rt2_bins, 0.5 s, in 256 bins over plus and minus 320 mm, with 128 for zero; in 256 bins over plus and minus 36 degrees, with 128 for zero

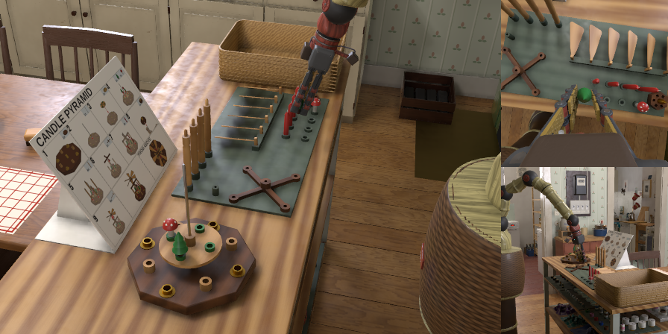R 541 -367 136, 27 4 -96, 17 -99 0, 28. Base. Camera 365 1044 907, 18 -80 -57, -97 -23 2

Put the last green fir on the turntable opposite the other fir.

0 142 179 132 127 128 193 255 128 128 128
